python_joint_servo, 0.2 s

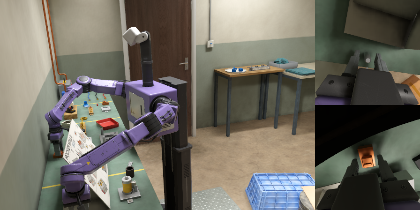R joints 106 34 61 88 -52 -83 96, 570 -174 35, 0 0 -100, -42 -91 0, 50. L joints 106 47 46 51 -14 -95 -84, 602 436 51, -7 -30 -95, -98 22 0, 40. Torso joints 732. Base. Camera 743 1378 755, -45 -84 -31, -88 48 -4
right.servo_j([1.846, 0.602, 1.057, 1.530, -0.908, -1.455, 1.682])
right.gripper.move(0.050)
left.servo_j([1.854, 0.824, 0.799, 0.888, -0.247, -1.652, -1.462])
left.gripper.move(0.040)
torso.move(0.732)
base.move(0.000, 0.000, 0.000)

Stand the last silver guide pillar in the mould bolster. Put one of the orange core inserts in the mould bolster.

right.servo_j([1.844, 0.601, 1.056, 1.528, -0.911, -1.451, 1.680])
left.servo_j([1.850, 0.821, 0.799, 0.883, -0.247, -1.648, -1.466])
